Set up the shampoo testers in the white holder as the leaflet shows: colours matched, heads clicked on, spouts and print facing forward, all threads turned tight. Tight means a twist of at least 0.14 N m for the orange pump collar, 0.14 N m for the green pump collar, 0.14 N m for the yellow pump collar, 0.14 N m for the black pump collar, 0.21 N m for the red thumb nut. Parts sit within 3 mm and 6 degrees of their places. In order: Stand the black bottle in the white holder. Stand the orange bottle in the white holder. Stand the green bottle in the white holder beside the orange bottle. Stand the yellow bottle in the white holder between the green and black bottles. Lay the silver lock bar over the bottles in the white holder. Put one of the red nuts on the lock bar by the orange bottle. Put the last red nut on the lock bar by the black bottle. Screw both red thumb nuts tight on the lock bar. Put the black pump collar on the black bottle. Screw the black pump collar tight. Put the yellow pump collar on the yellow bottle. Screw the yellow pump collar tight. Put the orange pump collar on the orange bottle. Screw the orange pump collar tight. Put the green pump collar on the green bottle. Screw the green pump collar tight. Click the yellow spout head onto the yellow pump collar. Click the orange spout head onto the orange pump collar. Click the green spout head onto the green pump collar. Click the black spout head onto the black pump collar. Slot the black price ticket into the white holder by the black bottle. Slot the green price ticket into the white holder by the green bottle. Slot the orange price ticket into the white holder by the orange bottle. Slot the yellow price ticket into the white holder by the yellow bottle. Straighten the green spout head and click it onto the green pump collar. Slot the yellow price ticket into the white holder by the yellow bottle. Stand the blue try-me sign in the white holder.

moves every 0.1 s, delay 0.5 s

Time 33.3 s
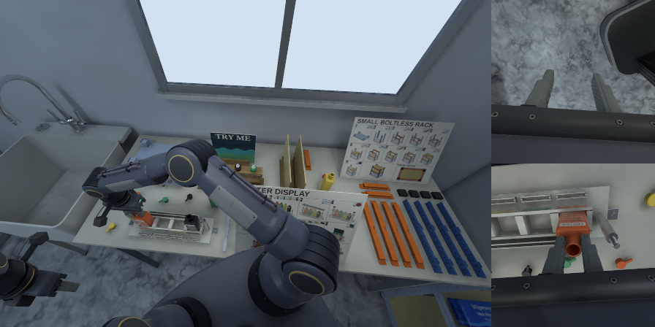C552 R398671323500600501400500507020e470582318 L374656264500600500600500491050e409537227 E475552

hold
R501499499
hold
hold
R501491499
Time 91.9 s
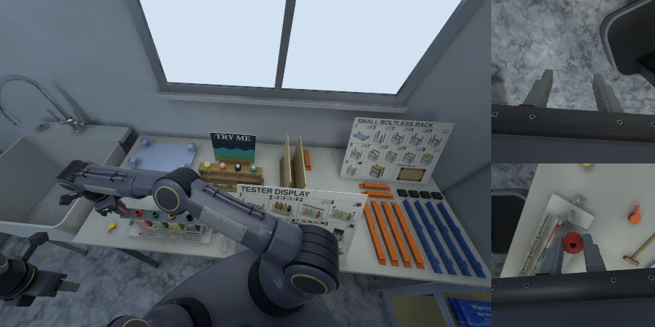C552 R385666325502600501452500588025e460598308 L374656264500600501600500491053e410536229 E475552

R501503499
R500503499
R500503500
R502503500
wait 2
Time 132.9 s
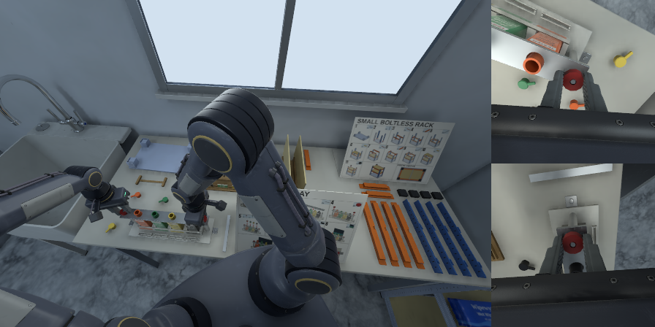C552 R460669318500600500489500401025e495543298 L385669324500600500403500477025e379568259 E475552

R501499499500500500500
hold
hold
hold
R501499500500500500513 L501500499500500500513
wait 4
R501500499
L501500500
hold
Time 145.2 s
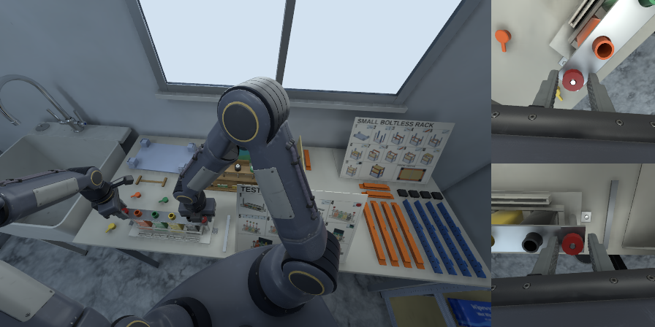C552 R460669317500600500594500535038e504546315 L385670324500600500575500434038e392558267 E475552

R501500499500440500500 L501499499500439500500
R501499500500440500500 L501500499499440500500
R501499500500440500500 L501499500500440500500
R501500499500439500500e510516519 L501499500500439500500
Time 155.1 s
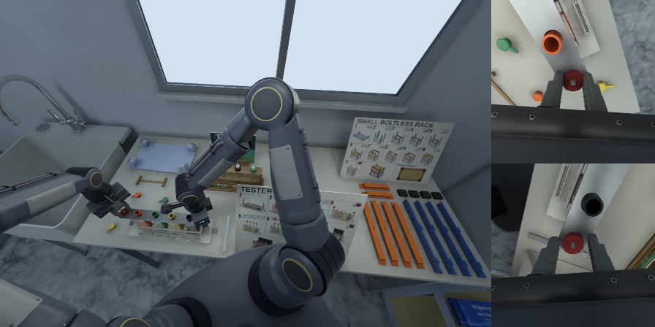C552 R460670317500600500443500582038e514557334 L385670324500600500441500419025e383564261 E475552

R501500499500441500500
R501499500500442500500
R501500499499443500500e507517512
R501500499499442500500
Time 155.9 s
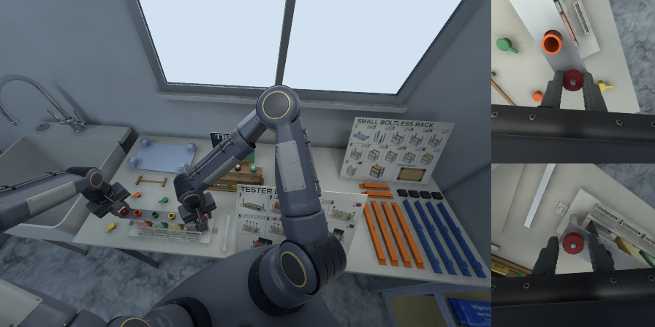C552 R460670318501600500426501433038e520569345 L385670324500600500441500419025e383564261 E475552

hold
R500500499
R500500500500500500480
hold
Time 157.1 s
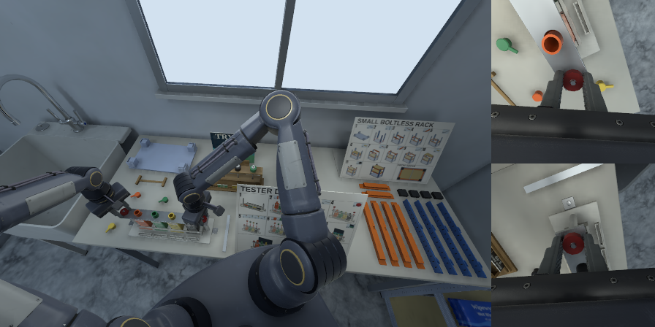C552 R460670317500600500470500405026e521572347 L385670324500600500441500419025e383564261 E475552

R500499500
hold
hold
hold
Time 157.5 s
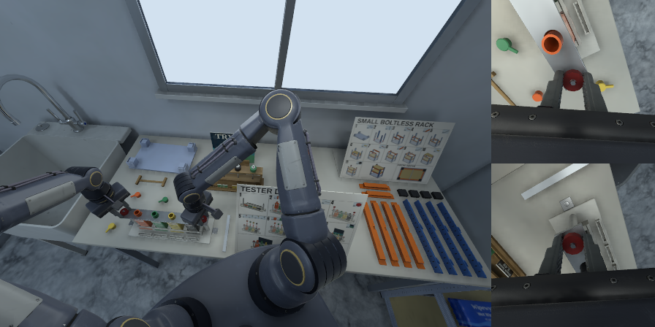C552 R460670317500600499441500419027e520569345 L385670324500600500441500419025e383564261 E475552

R501499500501516501500
R501499500501530501500
R501499500501531501500
R501499500500523500500
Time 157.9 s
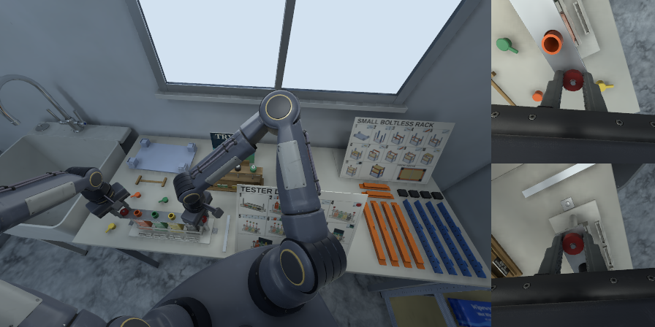C552 R460670317501600499464500407027e521572346 L385670324500600500441500419025e383564261 E475552

R502499500500513500500
R501499500500505500500
hold
R501499500501500500490
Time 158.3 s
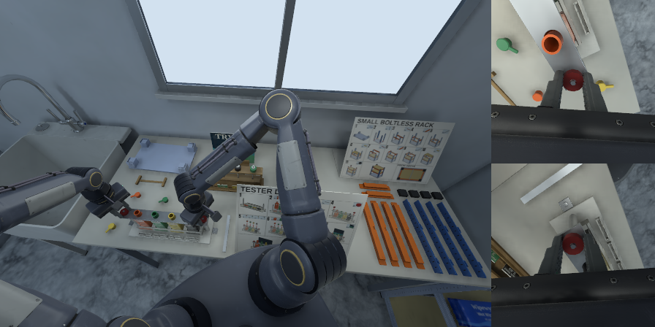C552 R460670317499600500437500422027e521569345 L385670324500600500441500419025e383564261 E475552

hold
hold
hold
hold
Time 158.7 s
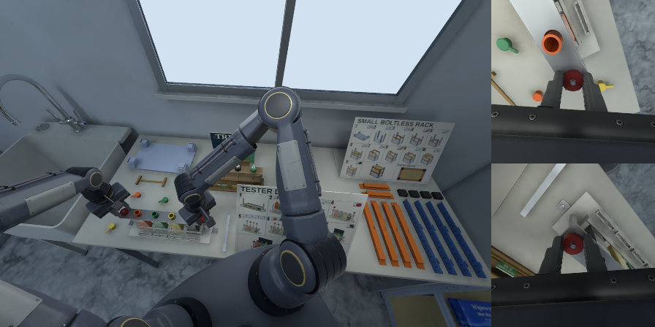C552 R460670317500600500428500430026e520568344 L385670324500600500441500419025e383564261 E475552

R501499500500524500500
R501499500500548500500
R502499499500560500500
R501499499500498500500
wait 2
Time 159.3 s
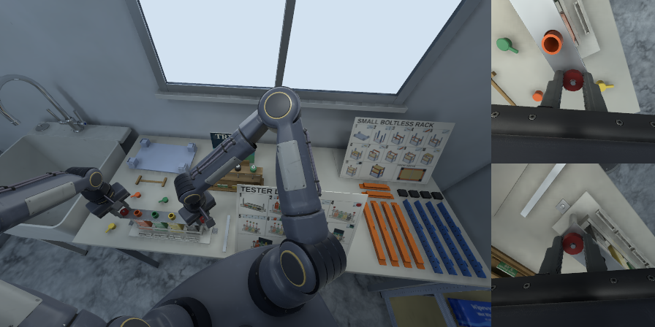C552 R460670317500600500421500439025e520567343 L385670324500600500441500419025e383564261 E475552

hold
hold
R501499500500514500500
R501499500500528500500
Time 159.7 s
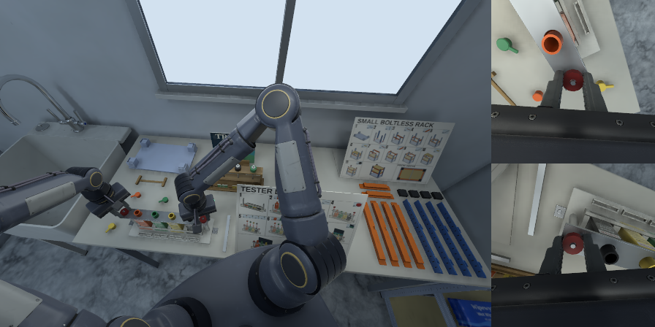C552 R460670317500600500410500456025e519565342 L385670324500600500441500419025e383564261 E475552

R502499499500530500500
R502499499500525500500
R501499499500515500500
Re500502501
hold
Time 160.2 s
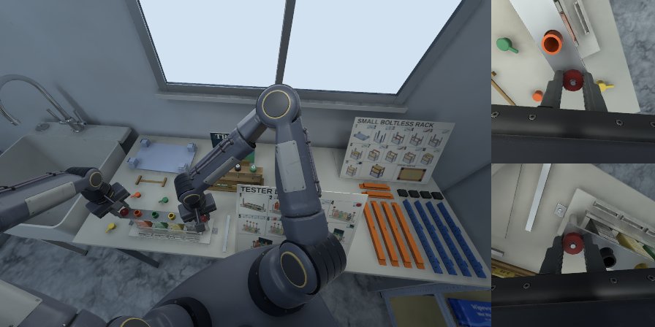C552 R460670317500600500406500467025e518564341 L385670324500600500441500419025e383564261 E475552

hold
R501499500501502500514 L501499499500500500515
hold
R501499500500501500500
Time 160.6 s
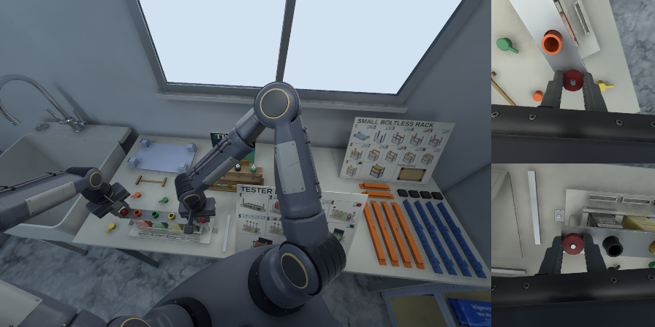C552 R460670317500600500400500494026e518563339 L385670324500600500441500419025e383564261 E475552

hold
hold
R501500499
hold
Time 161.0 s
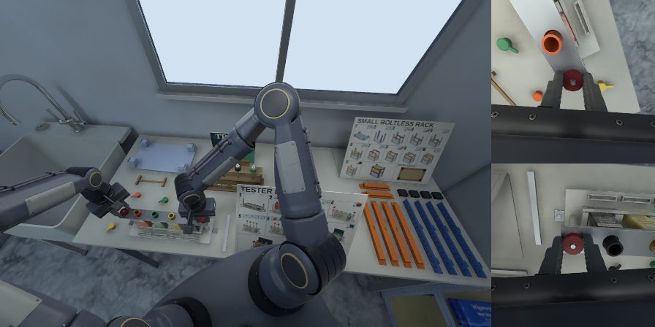C552 R460670317500600500400500495028e518563339 L385670324500600500441500419025e383564261 E475552

hold
hold
hold
L501499500
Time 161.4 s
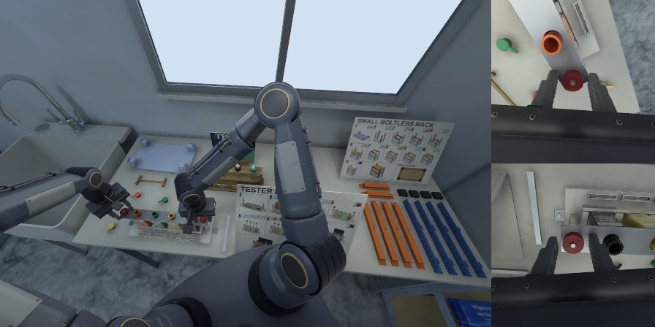C552 R460670317500600500400500495040e518563340 L385670324500600500441500419040e383564261 E475552

hold
L502499500
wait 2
L501499499
R501498499 L501497499
R501492499 L501491499
R503485502500500500506 L500485497500497500500
R509477515500501500500 L498484484500485500500
R515472528500502500500 L496486471500471500500
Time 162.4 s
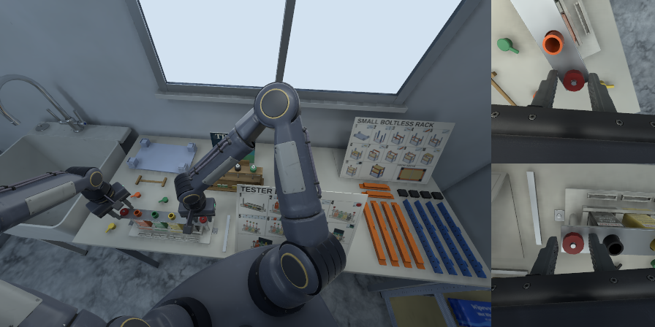C552 R460670317500600500400500495040e518563340 L385670324500600500441500419040e383564261 E475552

R520471538500503500500 L495489464500463500500
R521475540500503500500 L495490464500462500500
R522480544500503500500 L494491462500461500500
R522485545500503500500 L494492462500462500500
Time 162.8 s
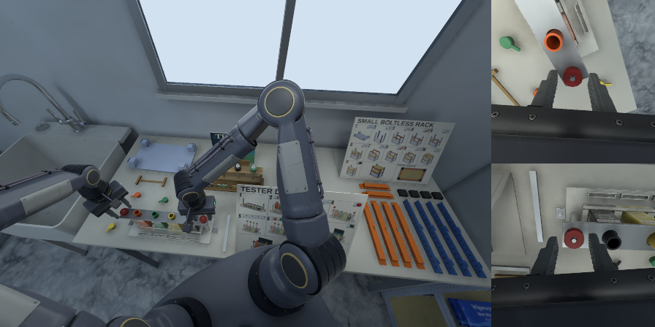C552 R462662321500600500400500496040e523560338 L384664320500600500453500412040e385560258 E475552

R524493546500503500500 L494493462499461500500
R525499548 L494493461499461500500
R524504548501502500500e517512508 L494493461500461500500
R523507546501503500500 L494494462500462500500
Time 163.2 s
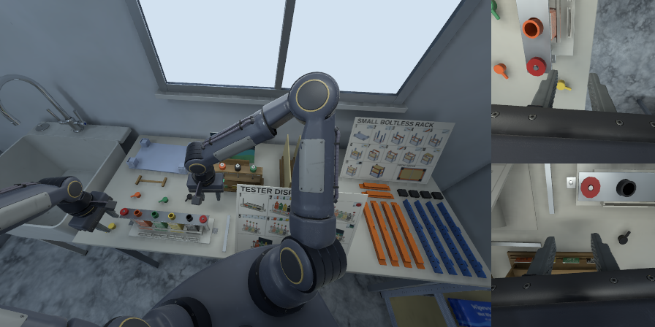C552 R469654337500600500400500500046e538556337 L382661307500600501501501400040e390551247 E475552

R524509547501503500500 L494495460500461500500
R523510545500503500500 L494495460500461500500
R518509536 L494496460500462500500
R514507526501502500500 L493496461499463500500
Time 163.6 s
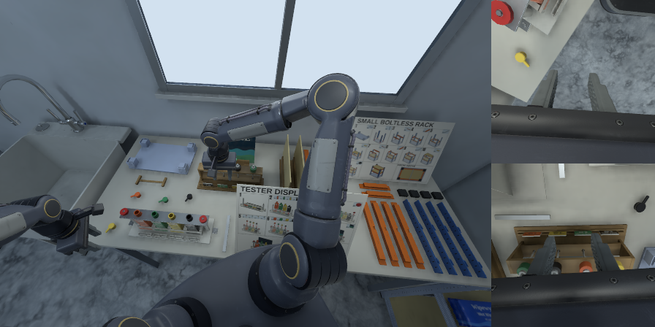C552 R480653359500600500400500504046e547558338 L379658289500600501560501420040e396544238 E475552

R507503513501501500500 L495497467499470500500
L496498475500478500500
L498499486500488500500
hold
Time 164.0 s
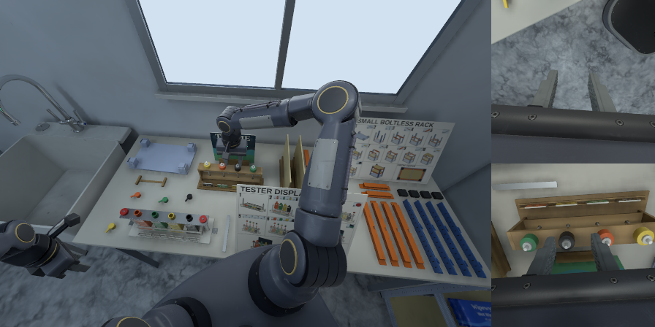C552 R488657377500600499400500507046e551565342 L376656272500600501594501465040e404539229 E475552

hold
hold
R501507498
R501516498
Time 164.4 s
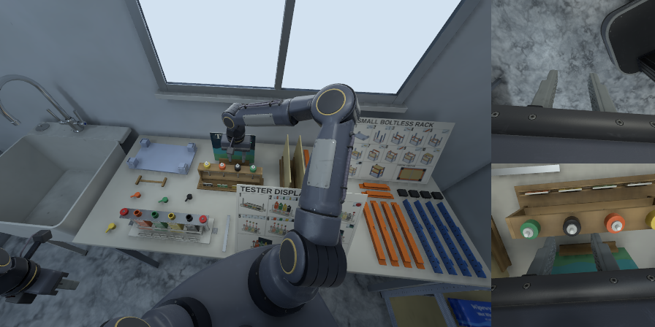C552 R489658379500600500400500508046e551566343 L374656264500600500600500491040e408537226 E475552

R501522498
R501523499
R501522498
R501519499
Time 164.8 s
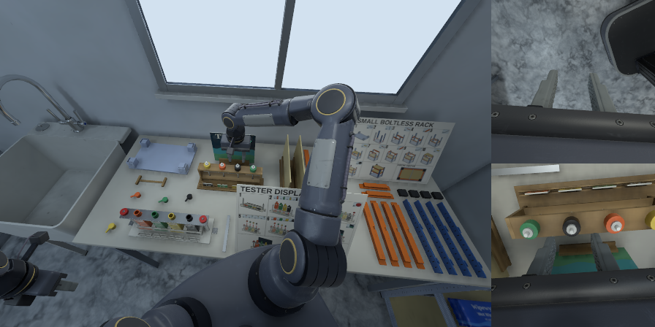C552 R489659379500600500400500508046e551566343 L374656264500600500600500491040e408537226 E475552

R500511499
hold
hold
R501499499500500500476
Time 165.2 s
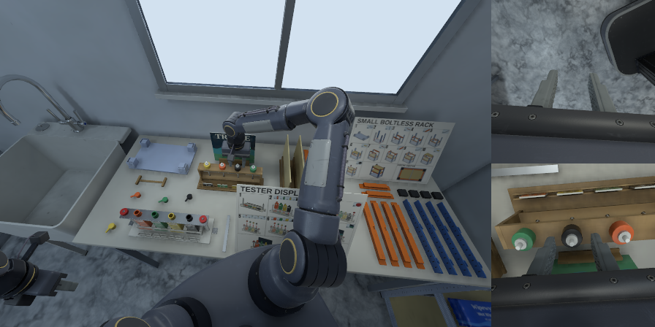C552 R490668378500600500400500508046e550570346 L374656264500600500600500491040e408537226 E475552

hold
hold
hold
hold
hold
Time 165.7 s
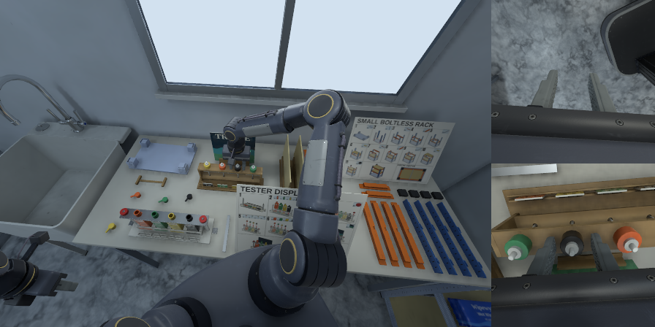C552 R490671378500600500400500508046e549572347 L374656264500600500600500491040e408537226 E475552

hold
R500500500501500500490
hold
R500500499500500500500
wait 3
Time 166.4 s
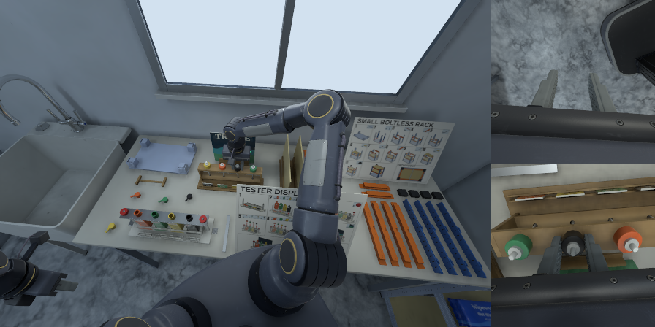C552 R490671378500600500400500508029e549572347 L374656264500600500600500491040e408537226 E475552

R501493499
R501485499
R501475499
R500470499e505489492
R500466500e506488491
R501467499
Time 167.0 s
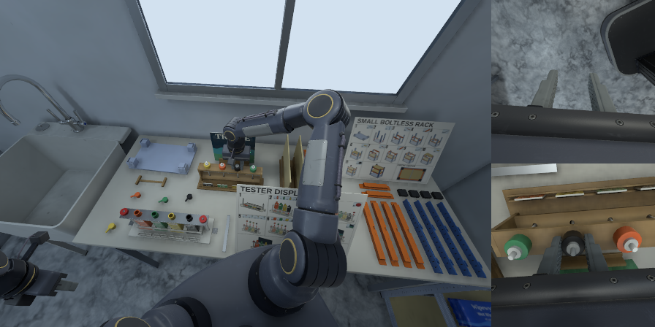C552 R490670378500600500400500508029e549571347 L374656264500600500600500491040e408537226 E475552

R500467498500499500500
R496469494500496500500
R487476480500486500500
R476482466500476500500
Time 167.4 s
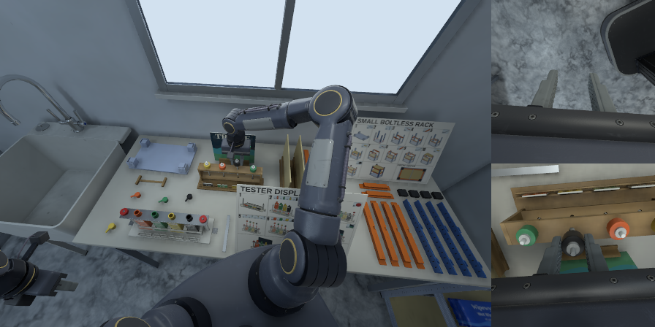C552 R489659378500600500400500508029e551566343 L374656264500600500600500491040e408537226 E475552

R471488459500471500500
R469490457500470500500
R469491456500469500500
R470492457500470500500e483502505
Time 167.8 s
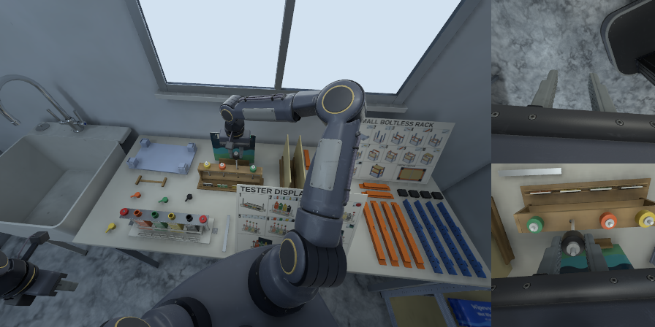C552 R487647375499600500400499499029e552561339 L374656264500600500600500491040e408537226 E475552

R470493457499471500500
R470495457499472500500
R468497455500471500500
R468498455500471500500
